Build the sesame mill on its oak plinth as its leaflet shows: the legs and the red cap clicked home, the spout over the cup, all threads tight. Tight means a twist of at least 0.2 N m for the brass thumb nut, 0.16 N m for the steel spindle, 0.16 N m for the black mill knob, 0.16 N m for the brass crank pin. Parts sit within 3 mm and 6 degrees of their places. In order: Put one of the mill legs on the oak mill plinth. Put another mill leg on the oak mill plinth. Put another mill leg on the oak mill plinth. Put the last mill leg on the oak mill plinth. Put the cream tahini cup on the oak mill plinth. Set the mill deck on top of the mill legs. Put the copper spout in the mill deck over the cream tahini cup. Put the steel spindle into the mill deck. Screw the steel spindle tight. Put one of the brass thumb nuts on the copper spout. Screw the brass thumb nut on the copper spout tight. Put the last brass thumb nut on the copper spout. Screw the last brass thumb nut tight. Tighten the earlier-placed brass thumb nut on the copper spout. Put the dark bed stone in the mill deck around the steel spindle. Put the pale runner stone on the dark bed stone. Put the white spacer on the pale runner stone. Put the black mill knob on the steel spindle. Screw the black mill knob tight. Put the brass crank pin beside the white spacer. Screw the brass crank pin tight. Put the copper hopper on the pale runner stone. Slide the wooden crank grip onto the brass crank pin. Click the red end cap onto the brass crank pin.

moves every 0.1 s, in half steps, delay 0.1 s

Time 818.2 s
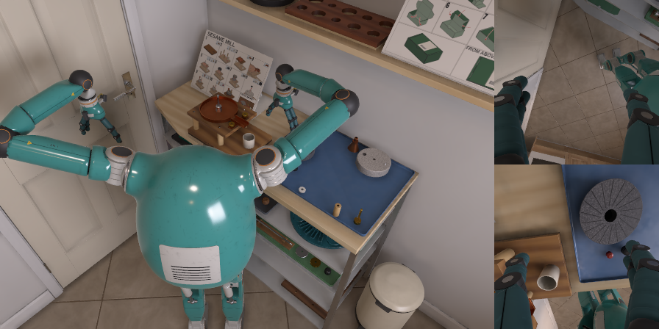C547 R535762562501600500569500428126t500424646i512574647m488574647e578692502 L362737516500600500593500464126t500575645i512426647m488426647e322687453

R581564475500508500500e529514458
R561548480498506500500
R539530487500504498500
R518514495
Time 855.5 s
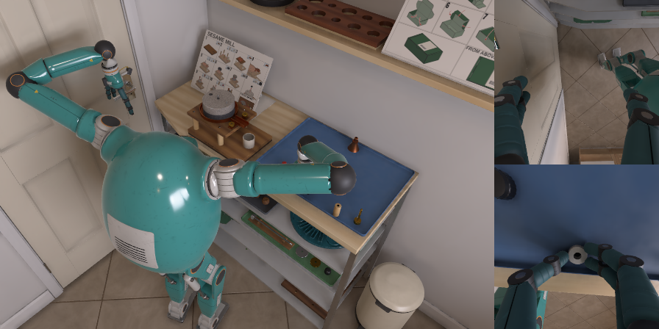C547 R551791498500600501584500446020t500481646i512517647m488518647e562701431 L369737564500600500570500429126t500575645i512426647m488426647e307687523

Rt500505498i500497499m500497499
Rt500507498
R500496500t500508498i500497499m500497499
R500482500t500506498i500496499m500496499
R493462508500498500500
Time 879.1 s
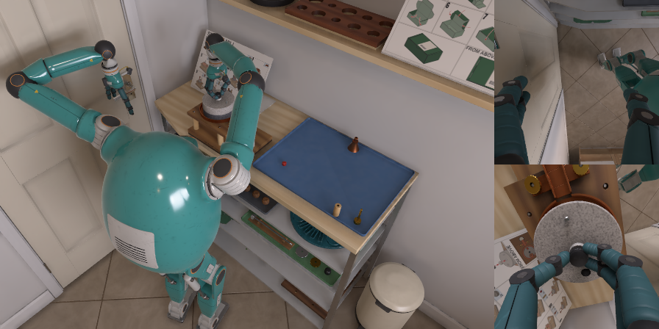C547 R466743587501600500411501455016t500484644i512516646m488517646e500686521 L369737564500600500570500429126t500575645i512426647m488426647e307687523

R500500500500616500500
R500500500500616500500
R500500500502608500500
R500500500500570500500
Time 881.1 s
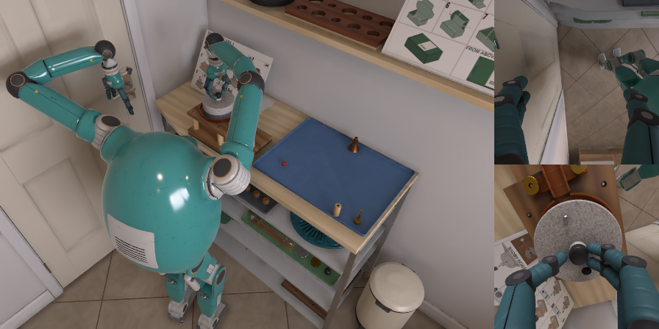C547 R466742588501600500421501439025t500479645i512521647m488521646e500687521 L369737564500600500570500429126t500575645i512426647m488426647e307687523

R498498500500388500500
R498500500500388500500
R498502500500388500500
R496500500500388500500t500499500i500501500
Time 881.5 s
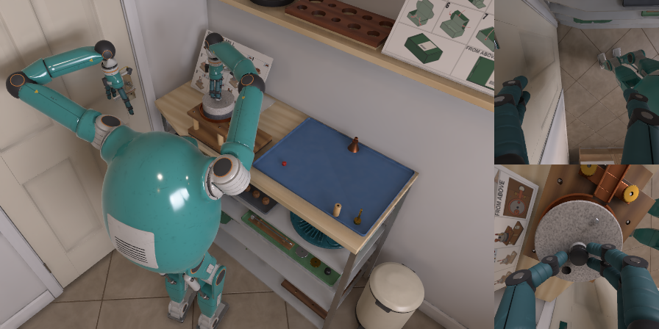C547 R466742588501600500491500400025t500479645i512521646m488521646e501689522 L369737564500600500570500429126t500575645i512426647m488426647e307687523

R498500498500388500500
R498500498500388500500m500501500
R498500498500388500500
R498500498500386500500t500499500
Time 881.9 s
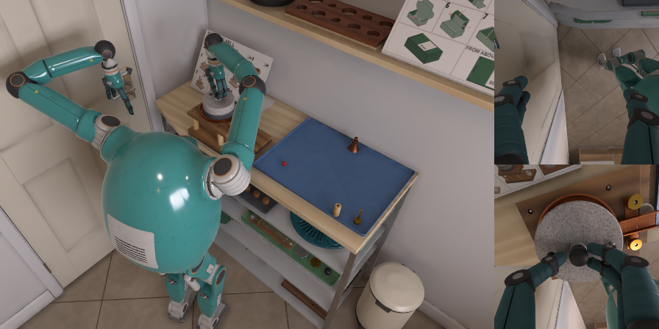C547 R465742588501600500567500426027t500478645i512522646m488521646e502692523 L369737564500600500570500429126t500575645i512426647m488426647e307687523

R500500498500386500500
R500500498500388500500i500501501
R500500498500388500500t500499501m500501501
R502500498500388500500
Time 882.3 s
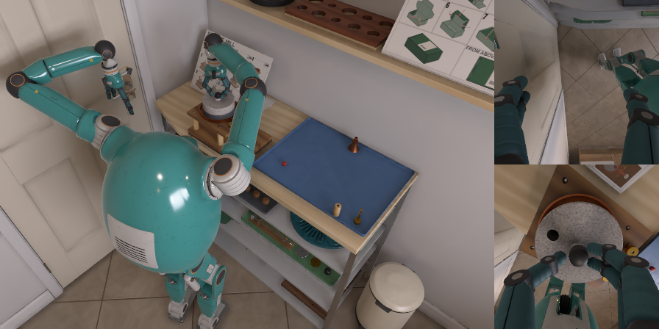C547 R465742587501600501600499500028t500477645i512522646m488522646e502693523 L369737564500600500570500429126t500575645i512426647m488426647e307687523

R502500498500388500500
R502500498500388500500
R502500498500388500500
R502500498500388500500
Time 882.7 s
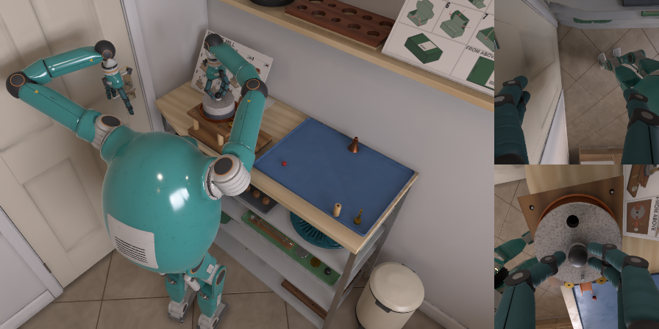C547 R465742587500600501567499574030t500476646i512523647m488523647e504695523 L369737564500600500570500429126t500575645i512426647m488426647e307687523

R502500500500388500500
R502500500500394500500
R502502500500434500500
R502500500500476500500
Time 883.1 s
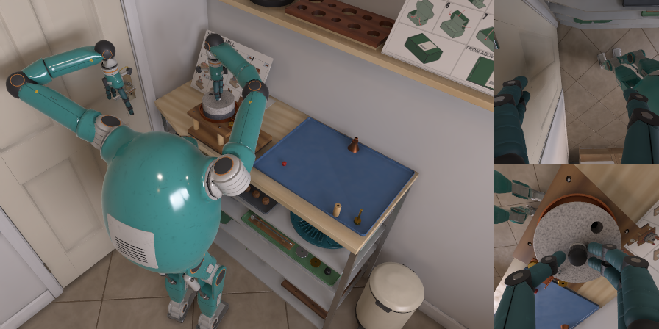C547 R465742587500600501493499600030t500476646i512523647m488523647e504697524 L369737564500600500570500429126t500575645i512426647m488426647e307687523

hold
hold
R498500500t500505500i500495500m500495500
Rt500506500m500494500
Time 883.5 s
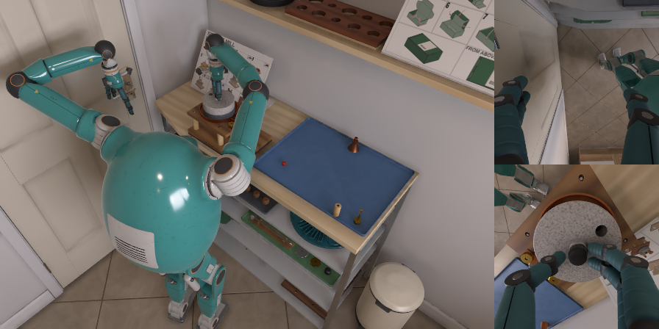C547 R466742587500600501482499598030t500476646i512523647m488523647e505697524 L369737564500600500570500429126t500575645i512426647m488426647e307687523

Rt500506500i500494500m500494500
Rt500506500i500494500m500494500
Rt500501500i500494500m500498500
Rt500507497i500496498m500495498
R500502500t500518492i500488495m500486494
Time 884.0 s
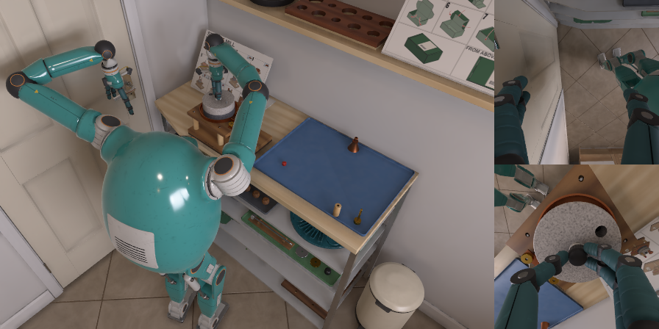C547 R465742587500600501482499598020t500481647i512517648m488518648e504697524 L369737564500600500570500429126t500575645i512426647m488426647e307687523

Rt500528486i500480491m500479491
R500500500500508500500t500530484i500478490m500477490
R498500500500548500500m500477490
R498500500500590500500i500478490e496488498
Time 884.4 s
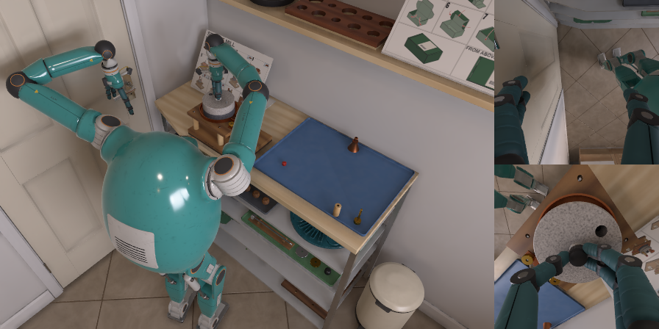C547 R465743587500600501489499599016t500483645i512516646m488517647e505697524 L369737564500600500570500429126t500575645i512426647m488426647e307687523

R498500502500610500500
R498500502500616500500
R498500502500618500500
R498500502500616500500
